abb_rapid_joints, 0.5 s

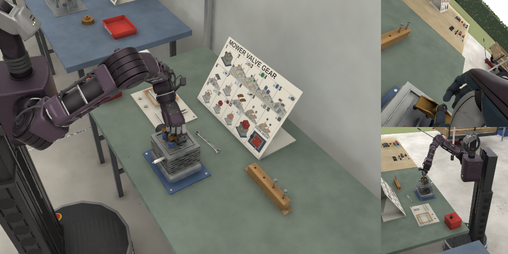R joints 127 8 -140 104 105 -79 153, 475 -112 189, 1 0 -100, 18 -98 0, 9, tips 15 24 91, 16 55 91, 5 36 59, -8 35 51, -18 34 46. Torso joints 653. Base. Camera 269 -965 1080, 20 68 -70, 96 -27 1
MoveAbsJ [127.0,8.4,-139.9,103.7,105.1,-78.8,153.3], vmax, fine, tool0;
g_MoveTo 9.0;
Set_thumb [14.6,23.9,90.5];
Set_index [15.6,54.6,91.3];
Set_middle [5.1,36.4,59.2];
Set_ring [-8.1,34.6,51.0];
Set_little [-18.2,33.8,45.9];
Set_torso [652.7];
Set_base [0.0,0.0,0.0];

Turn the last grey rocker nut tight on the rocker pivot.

MoveAbsJ [129.7,22.6,-139.1,122.8,70.7,-65.0,127.8], vmax, fine, tool0;
g_MoveTo 8.3;
Set_thumb [15.0,24.7,90.4];
Set_index [15.5,54.7,91.3];
Set_middle [5.1,36.4,62.2];
Set_ring [-8.0,33.1,54.9];
Set_little [-17.3,32.9,50.0];
Set_torso [651.8];
